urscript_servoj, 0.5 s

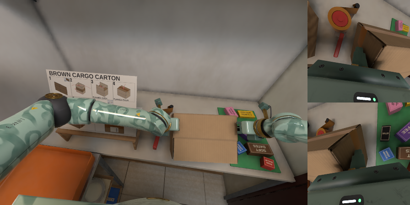R joints 72 70 -106 105 70 -32 -128, 446 -327 194, 45 28 -85, 16 -96 -24, 0. L joints 66 16 -100 99 52 -75 -62, 436 -38 196, 47 -27 -84, -11 -96 25, 0. Torso joints 517. Base. Head 5 49. Camera 100 7 732, 66 6 -75, 9 -100 0
servoj([1.2554, 1.2224, -1.8557, 1.8390, 1.2209, -0.5540, -2.2424]) # right
rq_move(255) # right
servoj([1.1458, 0.2718, -1.7372, 1.7327, 0.9113, -1.3148, -1.0900]) # left
rq_move(255) # left
set_torso([0.517])
set_base([0.000, 0.000, 0.0000])
set_head([0.0865, 0.8467])

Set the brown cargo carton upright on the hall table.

servoj([1.3274, 0.9552, -1.8899, 1.4592, 1.9871, -0.9446, -2.5494]) # right
servoj([1.1806, 0.2075, -1.6825, 1.3724, 1.5019, -1.1555, -1.5737]) # left
set_base([0.000, 0.000, 0.0003])
